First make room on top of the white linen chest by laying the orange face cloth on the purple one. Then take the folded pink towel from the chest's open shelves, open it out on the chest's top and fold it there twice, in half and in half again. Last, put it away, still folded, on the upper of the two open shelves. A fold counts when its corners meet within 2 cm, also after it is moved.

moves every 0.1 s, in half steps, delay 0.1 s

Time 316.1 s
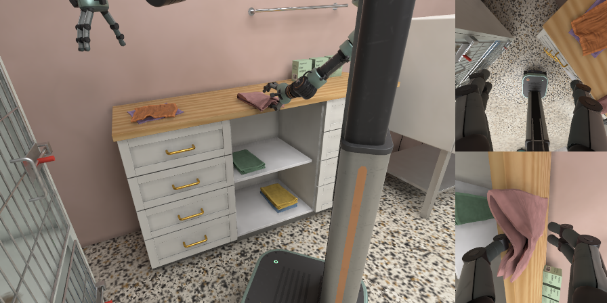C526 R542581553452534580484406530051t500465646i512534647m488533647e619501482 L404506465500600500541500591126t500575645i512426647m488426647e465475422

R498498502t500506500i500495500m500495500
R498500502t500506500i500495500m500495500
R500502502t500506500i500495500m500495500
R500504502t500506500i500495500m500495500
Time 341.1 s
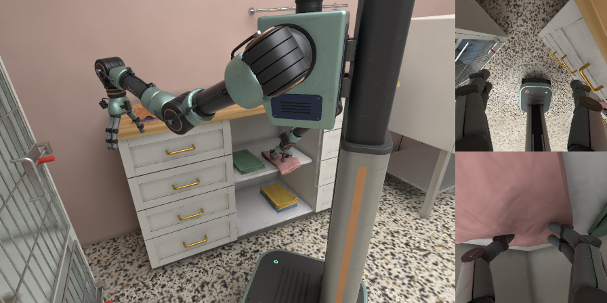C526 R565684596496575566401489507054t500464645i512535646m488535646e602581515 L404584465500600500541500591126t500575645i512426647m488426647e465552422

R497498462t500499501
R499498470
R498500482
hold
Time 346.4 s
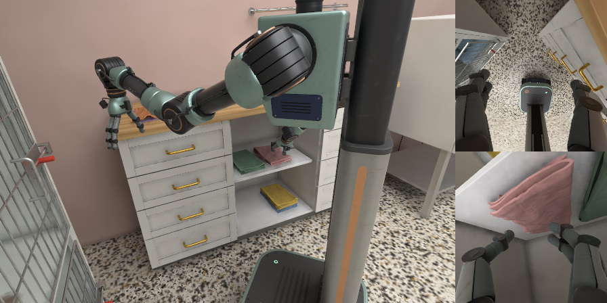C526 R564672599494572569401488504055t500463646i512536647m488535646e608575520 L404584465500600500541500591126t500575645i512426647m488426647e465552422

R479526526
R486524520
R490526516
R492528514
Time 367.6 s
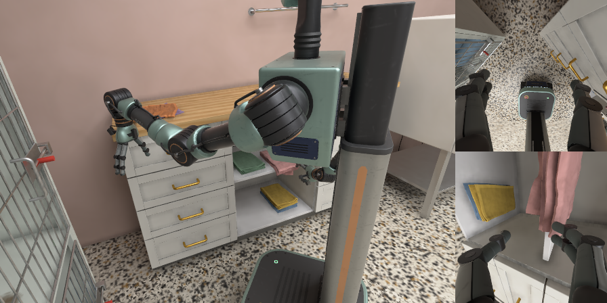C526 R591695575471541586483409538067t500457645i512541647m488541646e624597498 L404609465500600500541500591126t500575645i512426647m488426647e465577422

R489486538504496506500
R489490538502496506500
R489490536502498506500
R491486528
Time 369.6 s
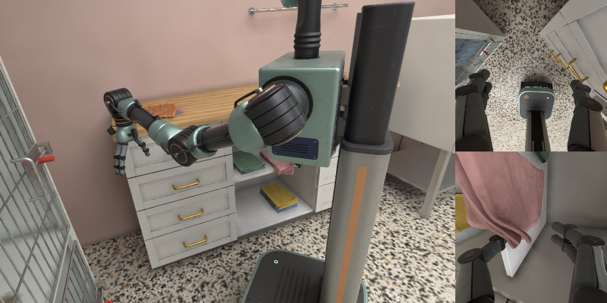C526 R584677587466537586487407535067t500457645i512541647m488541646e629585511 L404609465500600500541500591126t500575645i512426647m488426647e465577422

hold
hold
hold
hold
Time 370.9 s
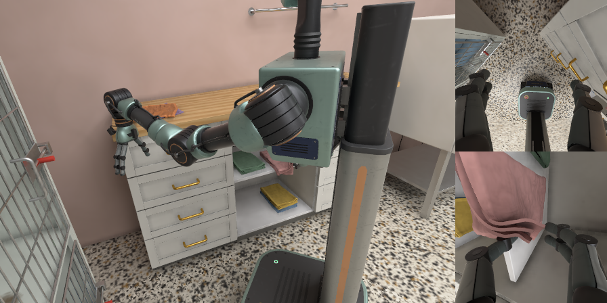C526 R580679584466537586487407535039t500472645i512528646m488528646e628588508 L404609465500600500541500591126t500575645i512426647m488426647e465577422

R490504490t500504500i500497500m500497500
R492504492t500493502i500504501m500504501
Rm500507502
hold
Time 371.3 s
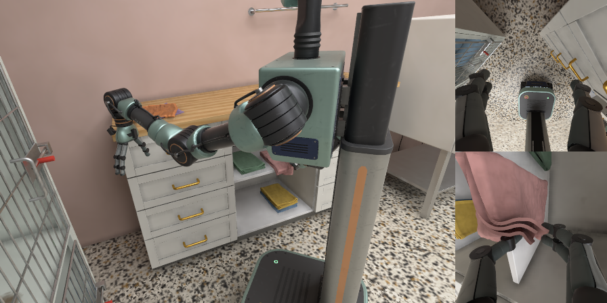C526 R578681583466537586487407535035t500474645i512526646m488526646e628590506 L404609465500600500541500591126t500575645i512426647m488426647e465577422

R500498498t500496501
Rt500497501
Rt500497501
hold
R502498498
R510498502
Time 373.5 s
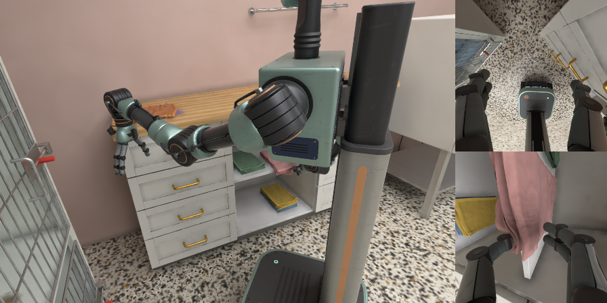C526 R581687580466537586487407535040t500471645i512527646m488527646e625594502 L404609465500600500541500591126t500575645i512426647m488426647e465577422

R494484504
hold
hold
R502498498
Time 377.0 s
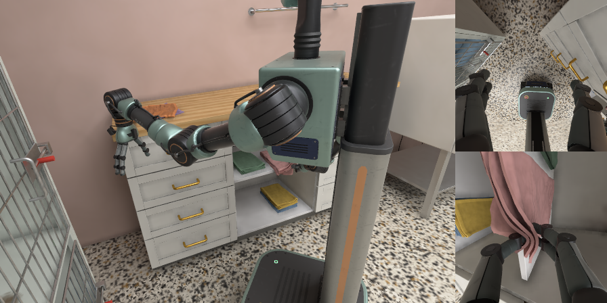C526 R581685580466537586487407535001t500489646i512506647m488506647e626593503 L404609465500600500541500591126t500575645i512426647m488426647e465577422

R500502498
R502504496
R502504496
R502502496
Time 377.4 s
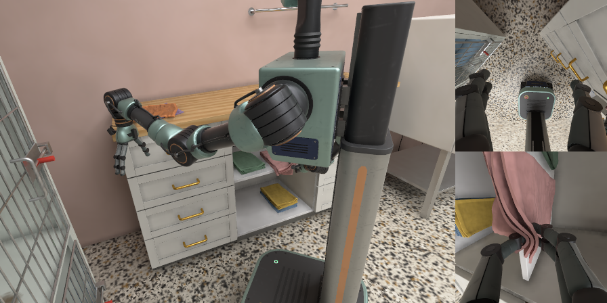C526 R581687580466537586487407535001t500489646i512506647m488506647e625594502 L404609465500600500541500591126t500575645i512426647m488426647e465577422

R502502498
hold
R500498498
R500490498
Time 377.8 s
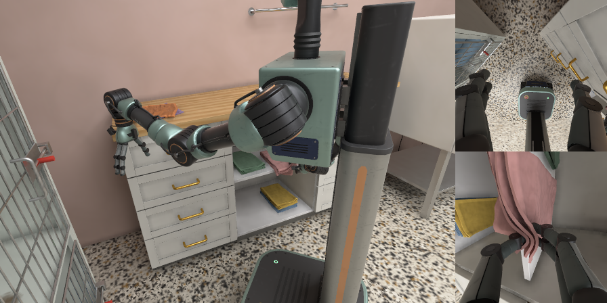C526 R581687579466537586487407535001t500489646i512506647m488506647e625595502 L404609465500600500541500591126t500575645i512426647m488426647e465577422

R500482500500502500500
R498474500
R494470498500502500500
R490476492500506500500
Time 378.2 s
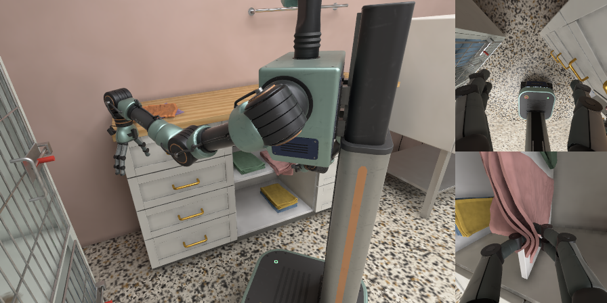C526 R580683579467538587487407535001t500489646i512506647m488506647e628591503 L404609465500600500541500591126t500575645i512426647m488426647e465577422

R484482486500508502500
R482490480500510502500
R483494478500508500500
R483496478500508500500
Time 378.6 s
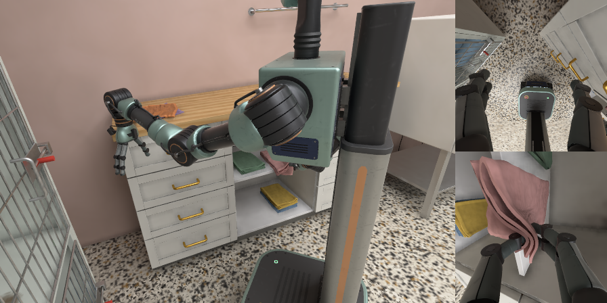C526 R577681576472538588490407536000t500489646i512506647m488506647e628591501 L404609465500600500541500591126t500575645i512426647m488426647e465577422

R485496476500508500500
R487496478500508500500
R490496482500506500500
R494498490
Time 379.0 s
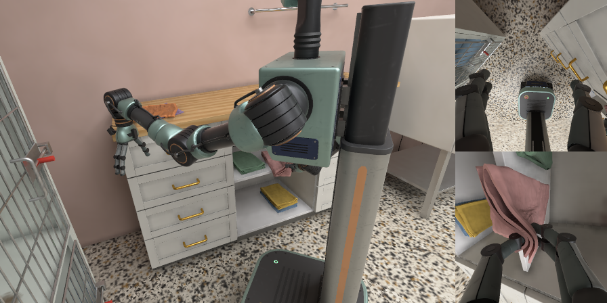C526 R574680572478538590492407537000t500489646i512506647m488506647e628593497 L404609465500600500541500591126t500575645i512426647m488426647e465577422

hold
hold
hold
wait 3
R500506498
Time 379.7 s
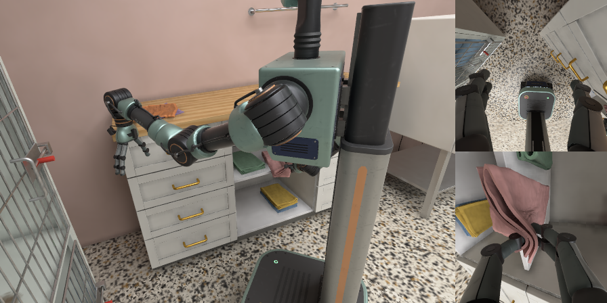C526 R574680571478538590492407537000t500489646i512506647m488506647e627593496 L404609465500600500541500591126t500575645i512426647m488426647e465577422

R502516498
R502524498
R502528498
R500524498
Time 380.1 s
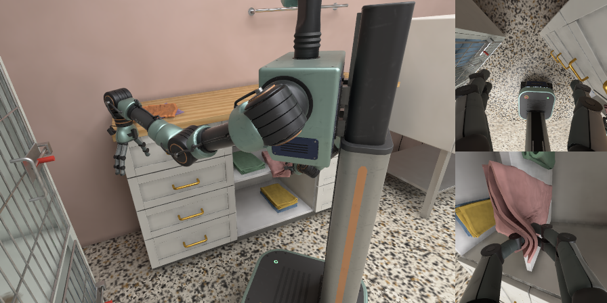C526 R574685571478538590492407537000t500489646i512506647m488506647e624597494 L404609465500600500541500591126t500575645i512426647m488426647e465577422

R502520498
R502510498
R502502498
hold
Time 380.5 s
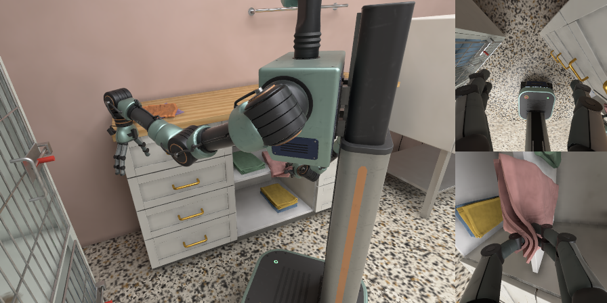C526 R574688571478538590492407537001t500489646i512506647m488506647e622599494 L404609465500600500541500591126t500575645i512426647m488426647e465577422

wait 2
Rt500527484i500480489m500479489
Rt500507494i500499496m500498496
R500498498t500484499i500521499m500521499
Rt500475500i500523500m500523500
Rt500473501i500529500m500529500
Rt500486500i500516500m500516500
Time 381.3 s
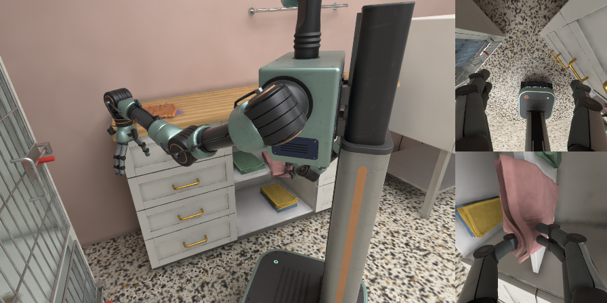C526 R574688571478538590492407537036t500471645i512524646m488525647e622599493 L404609465500600500541500591126t500575645i512426647m488426647e465577422

Rt500496500i500507500m500507500
hold
Rt500501500
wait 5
R502502496
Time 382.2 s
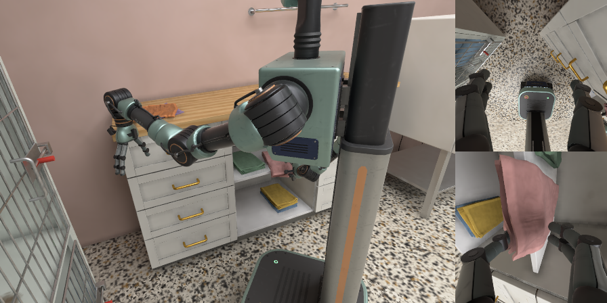C526 R574688571478538590492407537056t500463645i512536646m488536647e622599493 L404609465500600500541500591126t500575645i512426647m488426647e465577422

R506510492
R512518482
R519520468
R527516461
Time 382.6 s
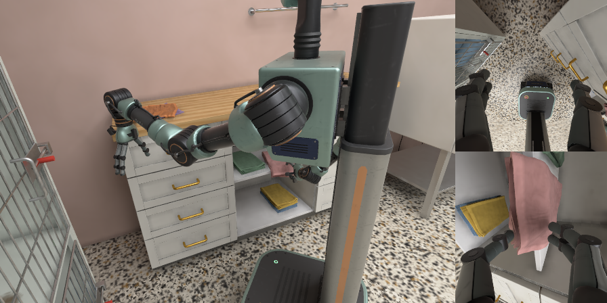C526 R577692567478538590492407537056t500463645i512536646m488536647e621601490 L404609465500600500541500591126t500575645i512426647m488426647e465577422

R531510459
R533498465496500494500
R533482475492498484500
R528474485492496480500
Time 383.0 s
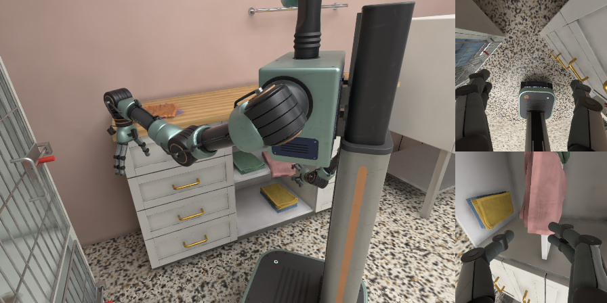C526 R584692560480542589486409539055t500463645i512536646m488536647e626597487 L404609465500600500541500591126t500575645i512426647m488426647e465577422

R518478492494496486500
R508486496496498492500
hold
hold
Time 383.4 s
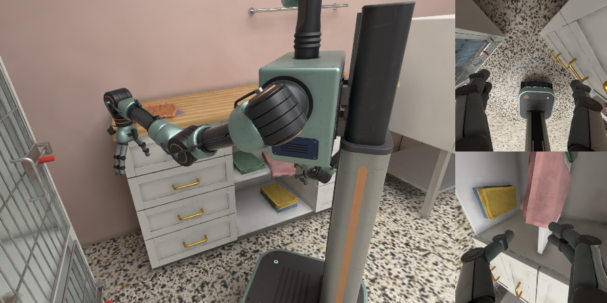C526 R586689559482546587479412542055t500463645i512536646m488536647e630593488 L404609465500600500541500591126t500575645i512426647m488426647e465577422

R502498500
hold
hold
hold
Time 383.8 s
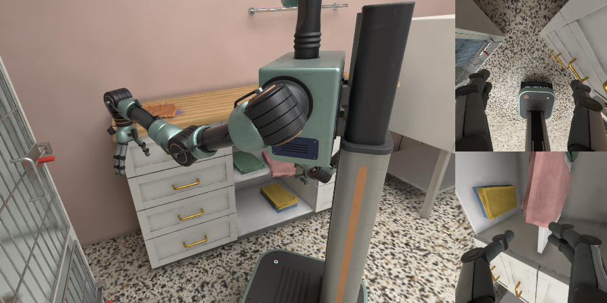C526 R586689559482546587479412542055t500463645i512536646m488536647e630593488 L404609465500600500541500591126t500575645i512426647m488426647e465577422

hold
hold
hold
hold
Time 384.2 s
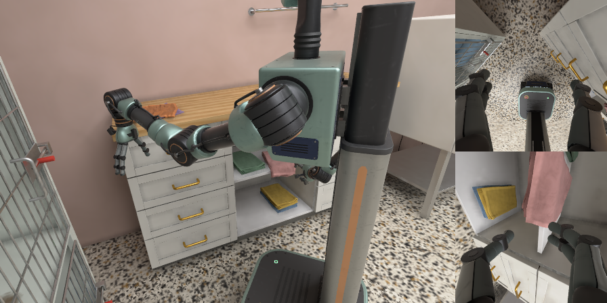C526 R586689559482546587479412542055t500463645i512536646m488536647e630593488 L404609465500600500541500591126t500575645i512426647m488426647e465577422

hold
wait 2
R498488498502498496500
R498476500502498490500
R496460504502496482500
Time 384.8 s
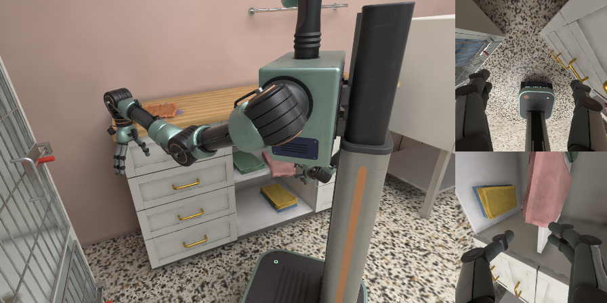C526 R586688559482546587477412541055t500463645i512536646m488536647e631591489 L404609465500600500541500591126t500575645i512426647m488426647e465577422

R492446506503494474500
R488438510503494468500
R488438512503492466500
R486450516503490466500
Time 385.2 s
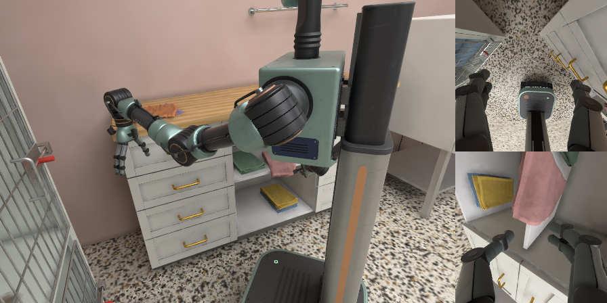C526 R584675561488548587455419538055t500463645i512536646m488536647e635583496 L404609465500600500541500591126t500575645i512426647m488426647e465577422

R486462520501486466500
R484478522497484466500
R483490526495484466500
R483496530495484470500
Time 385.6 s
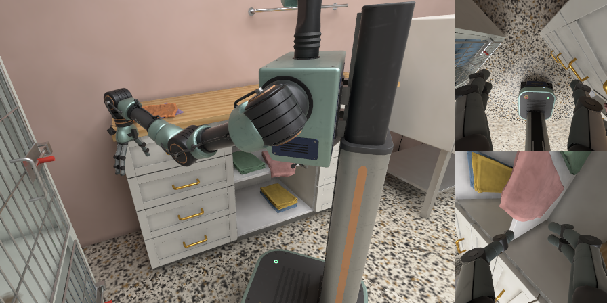C526 R581670566491551585435432534055t500463645i512536646m488536647e635578506 L404609465500600500541500591126t500575645i512426647m488426647e465577422

R481498532495482470500
R481498536493480470500
R481498538493480470500
R479500540493480472500
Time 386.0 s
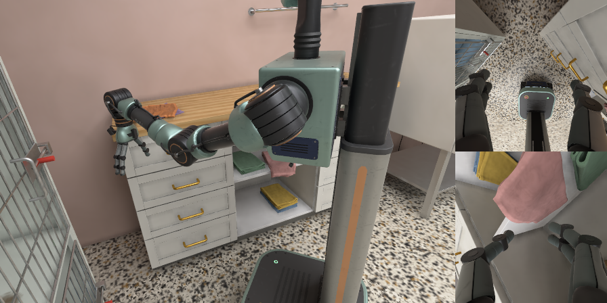C526 R576670574492558581415453525055t500463645i512536646m488536647e631575518 L404609465500600500541500591126t500575645i512426647m488426647e465577422

R479500542491480472500
R477502545491478472500
R477502547491478474500
R475502553491478474500
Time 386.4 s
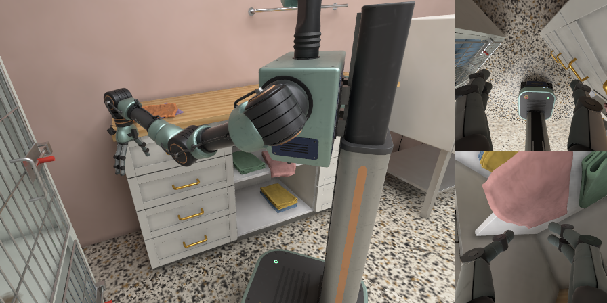C526 R572671583492564576405471514055t500463645i512536646m488536647e625571530 L404609465500600500541500591126t500575645i512426647m488426647e465577422

R473504557491480476500
R475510553492486484500
R479512546496492492500
R485518534
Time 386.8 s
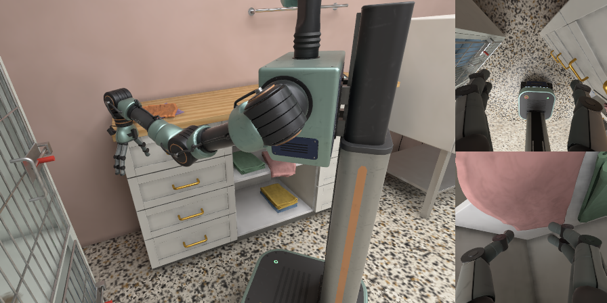C526 R566674594493570571401486503055t500463645i512536646m488536647e619573535 L404609465500600500541500591126t500575645i512426647m488426647e465577422

R489524524500498500500
R492528518
R492530516
R494528514
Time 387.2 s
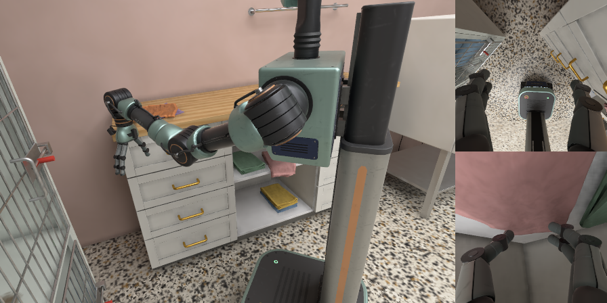C526 R564679600492570571401487502055t500463645i512536646m488536647e617584529 L404609465500600500541500591126t500575645i512426647m488426647e465577422

R496522510
R496510514
R496502520
R495498530
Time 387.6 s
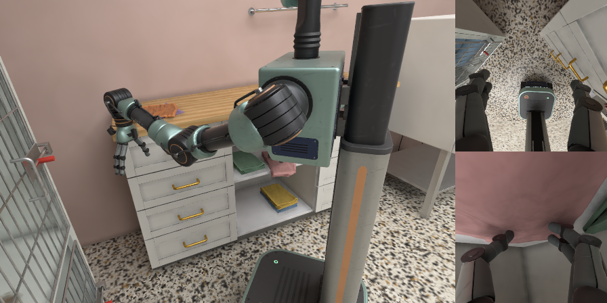C526 R562684603492570571401487502055t500463645i512535646m488536647e614589528 L404609465500600500541500591126t500575645i512426647m488426647e465577422

R495498536
R493498538
R493498538
R493498538
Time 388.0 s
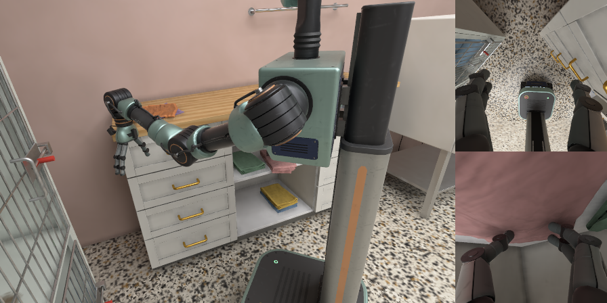C526 R561684612492570571401487502055t500463645i512535646m488536647e610591530 L404609465500600500541500591126t500575645i512426647m488426647e465577422

R493498538t500500501
R493500538i500500501
R493498540
R493498538
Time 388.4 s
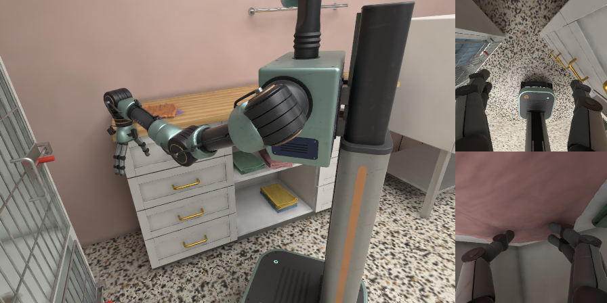C526 R559684619492570571401487502055t500464646i512536647m488536647e605593532 L404609465500600500541500591126t500575645i512426647m488426647e465577422

R493498538
R495500530
R496498522
R498488512504500500500
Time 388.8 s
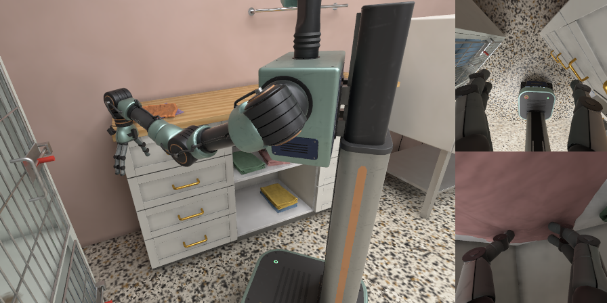C526 R558684627492570571401487502055t500464646i512535647m488536647e599595533 L404609465500600500541500591126t500575645i512426647m488426647e465577422

R502478504506500502500i500500499
R504466496506500502500t500499499
R504458488508498502500
R508458480508498502500
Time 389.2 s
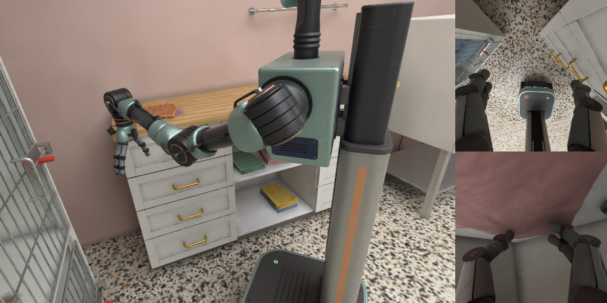C526 R558678627491567574401486501055t500463645i512535646m488536647e604591535 L404609465500600500541500591126t500575645i512426647m488426647e465577422

R513462470508500502500
R521468454506500500500t500501500
R529474437506500498500
R534480429504502498500
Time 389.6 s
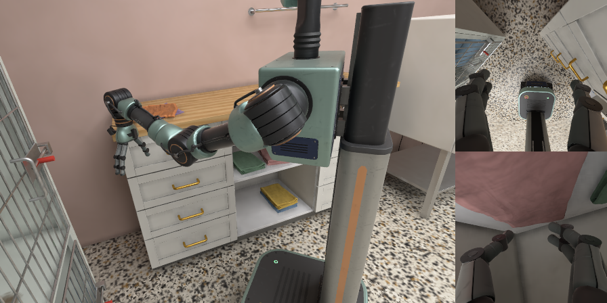C526 R563671618491563577401486500055t500463645i512535646m488536647e613579537 L404609465500600500541500591126t500575645i512426647m488426647e465577422

R536484425504502500500
R538490425504500500500
R538496427504500500500
R538498427
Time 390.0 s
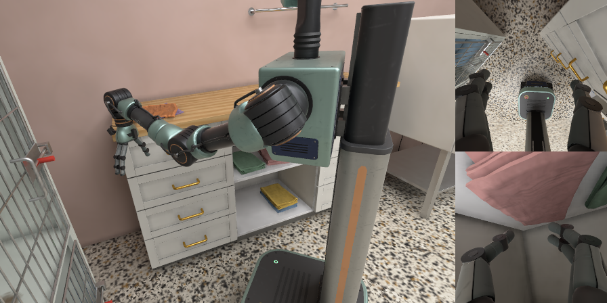C526 R570669602492561579401486500055t500464645i512535646m488536647e619570537 L404609465500600500541500591126t500575645i512426647m488426647e465577422

R538500425502500500500
R536502427504500500500
R533504435
R525502451502500502500
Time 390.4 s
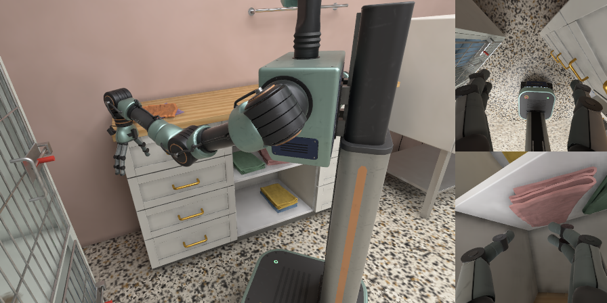C526 R577670588492560580401486500055t500464645i512535646m488536647e626569530 L404609465500600500541500591126t500575645i512426647m488426647e465577422

R515500470
R506500486
hold
hold
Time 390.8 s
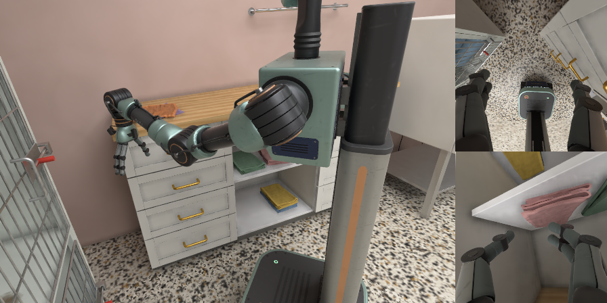C526 R580670583491559580401485500055t500464645i512535646m488536647e628569528 L404609465500600500541500591126t500575645i512426647m488426647e465577422

hold
R494498508498502500500
R484498518496502500500
R469500533492502500500
